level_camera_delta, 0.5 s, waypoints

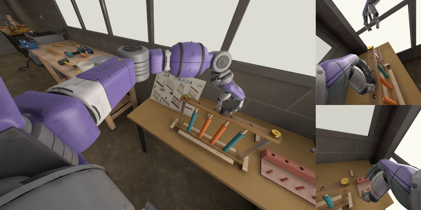R 468 290 126, -7 95 29, 97 0 23, 44, tips 15 17 124, 24 76 125, 6 76 126, -10 40 66. L 305 345 331, 0 100 0, -95 0 33, 28, tips 16 -26 124, 24 -69 125, 6 -69 125, -10 -41 57. Base. Head 37 44. Camera 666, 0 70 72, 100 0 0

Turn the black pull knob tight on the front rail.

R500500500500500500501t500500500i500500500m500500500r500501499 L500501500500409501506t500503500i500498500m500497500r500501506 B500500500
